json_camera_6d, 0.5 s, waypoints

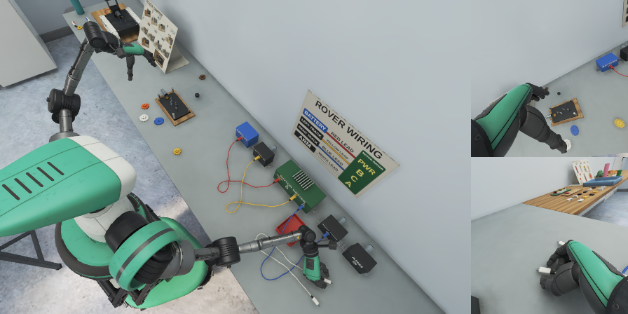R 371 506 989, 62 62 48, -42 78 -47, 14, tips 15 26 124, 15 67 126, 6 43 74, -10 41 66, -22 39 59. L -383 -354 984, -3 51 86, -66 63 -40, 96, tips 15 12 123, 21 -106 124, 4 -106 125, -13 -107 122, -28 -104 102. Base. Camera 1911, 3 -51 -86
{"right": {"position": [0.371, 0.506, 0.989], "rotation": [0.663, -0.096, -0.742, -0.416, 0.777, -0.472], "gripper": 0.014, "thumb": [0.015, 0.026, 0.124], "index": [0.015, 0.067, 0.126], "middle": [0.006, 0.043, 0.074], "ring": [-0.010, 0.041, 0.066], "little": [-0.022, 0.039, 0.059]}, "left": {"position": [-0.383, -0.354, 0.984], "rotation": [0.747, 0.582, -0.322, -0.664, 0.632, -0.399], "gripper": 0.096, "thumb": [0.015, 0.012, 0.123], "index": [0.021, -0.106, 0.124], "middle": [0.004, -0.106, 0.125], "ring": [-0.013, -0.107, 0.122], "little": [-0.028, -0.104, 0.102]}, "base": [0.000, 0.000, 0.000]}

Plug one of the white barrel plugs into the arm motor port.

{"right": {"position": [0.371, 0.511, 0.988], "rotation": [0.588, 0.005, -0.809, -0.590, 0.687, -0.424], "gripper": 0.013, "thumb": [0.014, 0.028, 0.124], "index": [0.015, 0.066, 0.125], "middle": [0.006, 0.043, 0.074], "ring": [-0.010, 0.041, 0.066], "little": [-0.021, 0.039, 0.059]}, "left": {"position": [-0.383, -0.354, 0.984], "rotation": [0.747, 0.582, -0.322, -0.664, 0.632, -0.399], "gripper": 0.096, "thumb": [0.015, 0.012, 0.123], "index": [0.021, -0.106, 0.124], "middle": [0.004, -0.106, 0.125], "ring": [-0.013, -0.107, 0.122], "little": [-0.028, -0.104, 0.102]}, "base": [0.000, 0.000, 0.000]}
